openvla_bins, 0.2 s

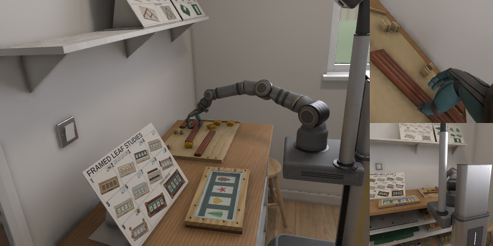R 55 19 1758, 7 93 36, -96 -4 29, 42, tips 13 12 104, 18 66 105, 4 67 106. Base. Camera 702, -7 -93 -36

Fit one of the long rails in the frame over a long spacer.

129 138 132 128 127 127 134 128 128 128 128 128 128 128 128 128 128 128 128
